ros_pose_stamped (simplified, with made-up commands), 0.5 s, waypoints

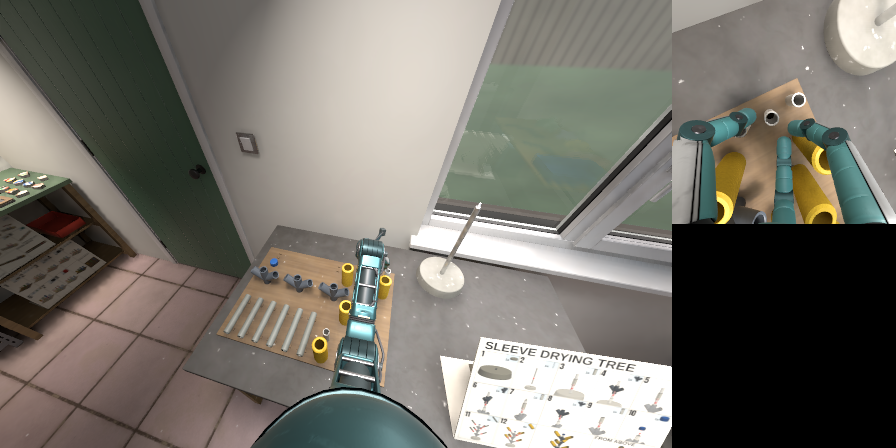R 626 -69 101, 19 -33 -93, -88 -48 -1, 33, tips 0 -46 153, 12 7 153, -12 7 152. Base. Head 8 43. Camera 112 12 791, 72 10 -68, 14 -99 0
pose: {position: {x: 0.6261, y: -0.0687, z: 0.1008}, orientation: {x: 0.845, y: -0.499, z: 0.166, w: 0.095}}
gripper: {position: 0.0326}
thumb: {thumb_x: 0.0000, thumb_y: -0.0457, thumb_z: 0.1529}
index: {index_x: 0.0123, index_y: 0.0071, index_z: 0.1526}
middle: {middle_x: -0.0120, middle_y: 0.0069, middle_z: 0.1525}
base: {forward: 0.0000, left: 0.0000, turn_left: 0.000}
head: {pan: 0.140, tilt: 0.752}

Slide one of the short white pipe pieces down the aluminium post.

pose: {position: {x: 0.6301, y: -0.0714, z: 0.0554}, orientation: {x: 0.846, y: -0.499, z: 0.163, w: 0.097}}
gripper: {position: 0.0322}
thumb: {thumb_x: 0.0000, thumb_y: -0.0459, thumb_z: 0.1529}
index: {index_x: 0.0125, index_y: 0.0073, index_z: 0.1530}
middle: {middle_x: -0.0117, middle_y: 0.0068, middle_z: 0.1523}
head: {pan: 0.142, tilt: 0.753}
